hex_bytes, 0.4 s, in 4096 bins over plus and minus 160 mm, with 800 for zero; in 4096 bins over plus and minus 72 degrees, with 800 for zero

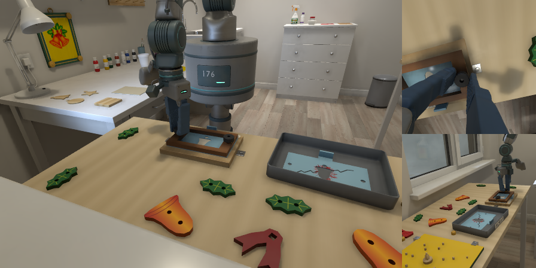R -83 295 607, 0 100 1, -58 -1 81, 28. Base. Camera 340, -2 47 89, 100 3 0

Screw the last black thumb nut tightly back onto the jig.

7C97EB8047F9801A0CFEB800800800
